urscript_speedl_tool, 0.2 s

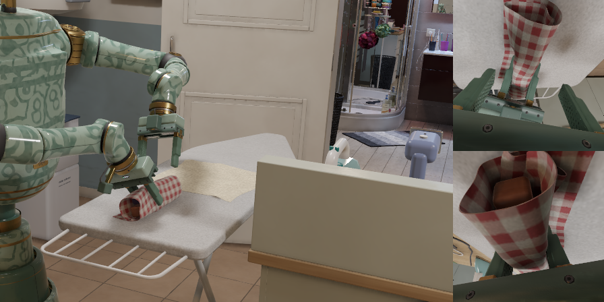R -154 533 1461, 46 82 34, -87 33 37, 34. L -145 454 1517, -1 85 -53, 89 -24 -39, 86. Base. Camera 1438, 2 26 96, 100 -6 0

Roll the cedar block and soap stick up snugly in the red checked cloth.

speedl(in_tool([-0.007, -0.009, -0.012, 1.14, -0.01, -0.67]), a=5) # right
rq_move(185) # right
speedl(in_tool([0.011, 0.090, 0.033, 1.32, -0.04, -0.75]), a=5) # left
rq_move(55) # left
set_base([0.000, 0.000, 0.00])
